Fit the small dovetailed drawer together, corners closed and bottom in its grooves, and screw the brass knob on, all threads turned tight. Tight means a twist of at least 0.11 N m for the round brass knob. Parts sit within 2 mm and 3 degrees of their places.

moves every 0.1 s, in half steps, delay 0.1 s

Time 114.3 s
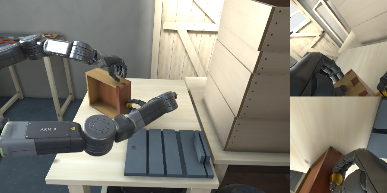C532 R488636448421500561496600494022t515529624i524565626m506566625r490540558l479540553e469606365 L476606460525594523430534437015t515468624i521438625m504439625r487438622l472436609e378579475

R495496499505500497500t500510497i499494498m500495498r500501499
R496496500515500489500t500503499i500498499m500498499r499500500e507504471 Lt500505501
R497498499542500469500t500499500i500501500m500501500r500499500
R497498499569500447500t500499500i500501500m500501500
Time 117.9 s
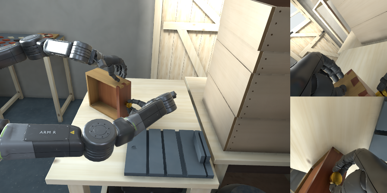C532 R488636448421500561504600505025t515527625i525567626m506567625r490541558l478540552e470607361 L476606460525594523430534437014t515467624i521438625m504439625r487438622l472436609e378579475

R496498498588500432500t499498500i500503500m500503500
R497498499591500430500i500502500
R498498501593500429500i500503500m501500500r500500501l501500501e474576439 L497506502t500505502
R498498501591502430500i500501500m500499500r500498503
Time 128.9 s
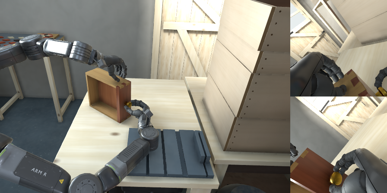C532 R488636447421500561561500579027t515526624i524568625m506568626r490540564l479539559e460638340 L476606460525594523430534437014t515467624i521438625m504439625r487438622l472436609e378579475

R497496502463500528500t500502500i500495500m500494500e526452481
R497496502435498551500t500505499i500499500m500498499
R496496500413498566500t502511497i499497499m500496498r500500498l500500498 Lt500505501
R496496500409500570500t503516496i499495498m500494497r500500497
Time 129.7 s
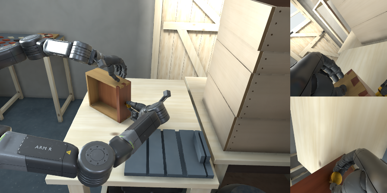C532 R488636448421500561524592531022t515529624i524566625m506566625r490540562l479539556e471614345 L476606460525594523430534437014t515467624i521438625m504439625r487438622l472436609e378579475

R497498502435500548500r500500497l500500498
R496496500463500528500 Lt499505502
Rr500501497l500501498
hold
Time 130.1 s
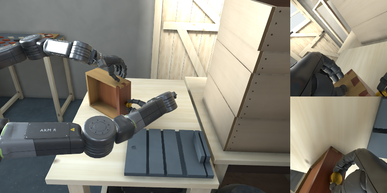C532 R488636448421500562496600494022t515529624i524566625m506566626r491540559l479539554e470606363 L476606460525594523430534437014t516468625i521438625m504439625r487438622l472436609e378579475

hold
R497498502505498497500t500512497m500493498l500501499
R497498502515498489500t500505499i500497499m500497499l500500499 Lt499506501
R497498499541500467500t500499500i500501500m500501500l500500501
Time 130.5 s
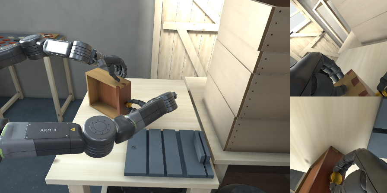C532 R488636448421500561497600496022t516529624i524566625m506566626r491541557l479541552e470606364 L476606460525594523430534437014t515467625i521438625m504439625r487438622l472436609e378579475

R497498499569500447500t500499500r500500501e509534391
R497498499585502435500t500499500i500502500m500502500 Lt499506500
R496498500589502431500t500498500i500502500m500503500
R497496499591502430500i500502500
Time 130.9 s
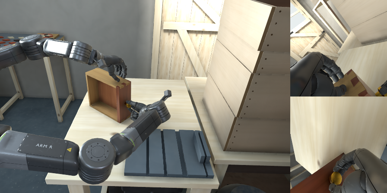C532 R487636448420500561531586541026t516527625i524568626m506568626r491541558l478541553e471613346 L476606460525594523430534437014t515467624i521438625m504439625r487438622l472436609e378579475

R498496501593502429500
R500498500591502430500e460594486 Lt500506501
R500500500588502432500
R500502500561502454500 Lt500506502
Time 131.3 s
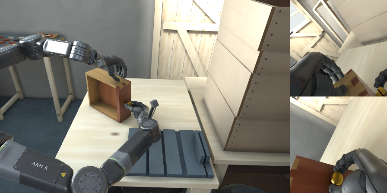C532 R487635448420500560559524577030t516525625i524570626m506570626r491541558l478541553e465629337 L476606460525594523430534437014t515468624i521438625m504439625r487438622l472436609e378579475

R497502499529502479500t499499500r500500502l500499502
Rr500498503l501498503
Rr500499506l501498503
Rl501499503 Lt499506501
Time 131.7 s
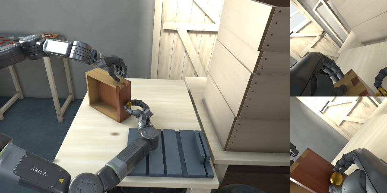C532 R487636447421501561561499579030t516525625i524570626m506570626r491540561l479539555e461638339 L476606460525594523430534437014t516468624i521438625m504439625r487438622l472436609e378579475

R498500501498500504500t500506500i500494500m500494500r499501505l500500504
R498498501492500507500
R498498501476500518500i500494500m500494500
R497496502448498541500t500503499i499498499m500497498
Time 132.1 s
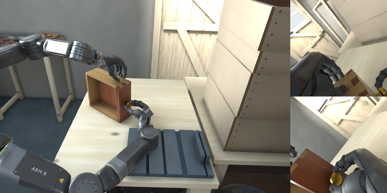C532 R488636448421500561561504579024t515527625i524566626m506567626r490540566l479539560e461637339 L476606460525594523430534437014t515468624i521438625m504439625r487438622l472436609e378579475

R496496500422498561500t501509497i499496498m500495497r500500498l500501498e545406486
R496496500410500568500t502514496i499494498m500493497r500500497l501500497
R497498499406500570500t502515496i499493498m500492497l501500497
R498498501407500571500t502513496r500500497l501501497
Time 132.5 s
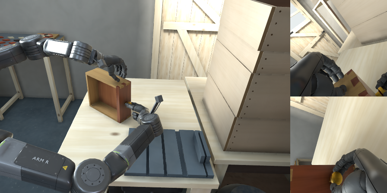C532 R487635448421500561546564561022t515529624i524566625m507567626r490540564l479539558e468622337 L476606460525594523430534437014t515468624i521438625m504439625r487438622l472436609e378579475

R498498501410500568500r500500497l501500497
R498498501417500564500m499492497l500500498e503444606 Lt499505501
R498498501428500555500r500500497l500500498
R497496499454500536500
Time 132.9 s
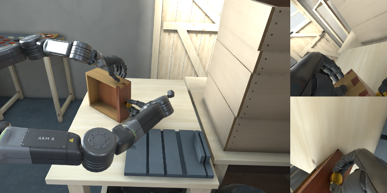C532 R488636448421500561507599510022t515529624i524565625m506566625r490540561l479539555e471609354 L476606460525594523430534437014t515468624i521438625m504439625r487438622l472436609e378579475

R496496498478498515500r500501497l500501498
R496496498495498503500 Lt498505502
hold
Rr500501498l500501499
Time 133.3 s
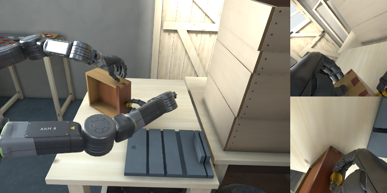C532 R488636448421500561496600494022t516529624i524566625m506566625r490541558l479540553e470606364 L476606460525594523430534437014t515467624i521438625m504439625r487438622l472436609e378579475

R497498499503500498500t501507498i499496499m500496499r500501499
R497498499509500495500t500501500i500499500m500499500r500500501l500500501
R497498499524500482500t500499500i500501500m500501500r500499501l500499501
R497498499552500459500t500499500i500502500m500502500 Lt499506500
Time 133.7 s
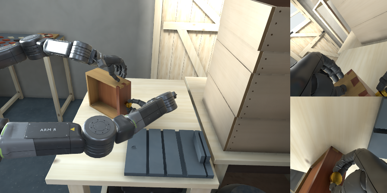C532 R488636448421500561498600498024t516528624i524566626m506566626r490541558l478541552e470606363 L476606460525594523430534437014t515467625i521438625m504439625r487438622l472436609e378579475

R497498499576500443500t499498500i500502500m500502500e506540389
R497496499589500433500m500502500
R496496500593500429500
R497498499593502429500r500500502l501500502 Lt499507501
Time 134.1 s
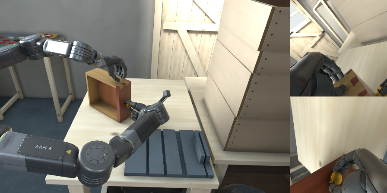C532 R487636448420500560535582546028t515526624i524568626m506569626r490540558l478540553e471613345 L476606460525594523430534437014t515467624i521438625m504439625r487438622l472436609e378579475

R497498499591502430500r500500503
R500498500591502430500 Lt499506502
R500500500578502439500r500500502l500500502e457586518
R500502500549504465500r500500502 Lt500506502
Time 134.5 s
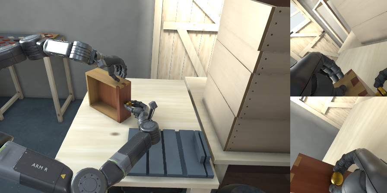C532 R487635448420501560559517579029t515525624i524569626m506570626r490540561l479540555e464631337 L476606460525594523430534437014t515467624i521438625m504439625r487438622l472436609e378579475

Rr500500502l500500502
Rt500499500r500500502
Rr500500502l500500502 Lt499506501
Rt500501500i499498500m500498500r500500503l501499503
R497498499495498503500t500504500i499494500m500494500
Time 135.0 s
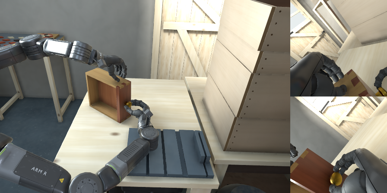C532 R488636448421500561561500579029t515525624i524569626m506570626r490540564l478540557e461637339 L476606460526594523430534437014t515468624i521438625m504439625r487438622l472436609e378579475

R496498500491498508500
R497496502467500523500t500504500i500499500m500497500e514474488
R496496500442500544500t500502500i500497499m500497499
R496496500422500558500t501508498i499495498m500495498r500500498l500500498
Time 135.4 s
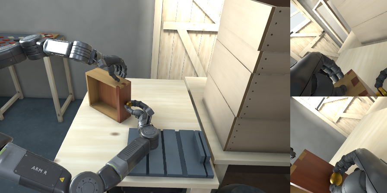C532 R488636448421500561561511579024t515527624i524565626m506566626r490540566l479539560e462635338 L476606460525594523430534437014t515468624i521438625m504439625r487438622l472436609e378579475

R496498500415500565500t502513497i499492498m500492497r500500497
R497498502409500570500t502513496m500491496l501500497
R497498502407500571500i499492498r500500497l501500497
R497496502411500567500r500500497e517432591
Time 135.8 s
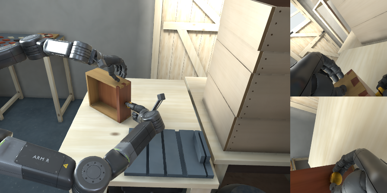C532 R488636448421499561541573554022t516529624i524565626m506566626r491540563l479539557e469620340 L476606460525594523430534437014t515468624i521438625m504439625r487438622l472436609e378579475

R497496499419498560500m500493498l500500498
R497496499429498554500r499500497l500500498
R496496500454500536500
Rm499493497r500501497l500501498
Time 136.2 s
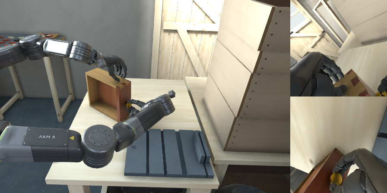C532 R488636448421500561503600503022t516528624i524564625m507566626r490540560l479539555e470608360 L476606460525594523430534437014t515468624i521438625m504439625r487438622l472436609e378579475

Lt499505501
hold
Rr499501498l500501499
R496496500503498498500t500506499i499496499m500496499r500500499
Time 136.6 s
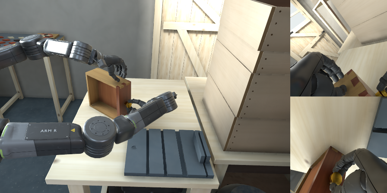C532 R488636448421500561496600494022t516528624i524565625m506566625r491541558l479540553e470607364 L476606460525594523430534437014t515468624i521438625m504439625r487438622l472436609e378579475

R497496499509498495500t499500500i500499500m501500500r500500501l500500501
R497498499526500481500t500499500i500501500m500501500l500499501
R496498500554500458500t500498500i500501500m500502500r500500501
R496496498578500439500t500498500i500502500m500502500e504544385
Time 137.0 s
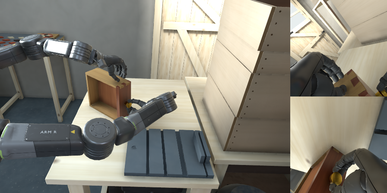C532 R488636448421500561501600502024t516527624i525566626m506567626r490541558l478540553e470608361 L476606460525594523430534437014t515468624i521438625m504439625r487438622l472436609e378579475

R496496498589500431500i500502500m500502500
R497498499591502430500
R498498501591502430500
R498498501593502429500e463590471
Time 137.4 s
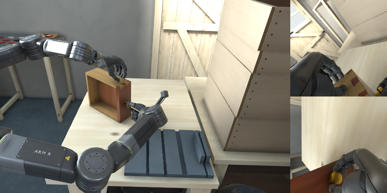C532 R487635448420500560541574554029t516525624i525569626m506569626r490541558l478540553e469619341 L476606460525594523430534437014t515467624i521438625m504439625r487438622l472436609e378579475

R498498501592502431500
R500502500576502443500
R499502498544502468500
R499500498i500501500r500500502l501500502
